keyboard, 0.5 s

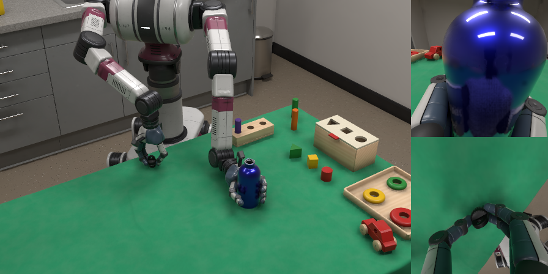R -205 1076 1585, 0 100 0, -85 0 52, 24, tips 0 -20 144, 23 17 146, 0 21 147, -23 92 138. L 145 1046 1330, 45 5 -89, -89 0 -45, 60, tips 0 61 145, 23 -18 146, 0 -17 146, -23 -19 146. Camera 1100, -1 53 85, 100 2 0

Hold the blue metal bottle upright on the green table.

R> x15 ring 0 -4 2 L> x9 index 0 7 0 middle 0 7 0 ring 0 7 0
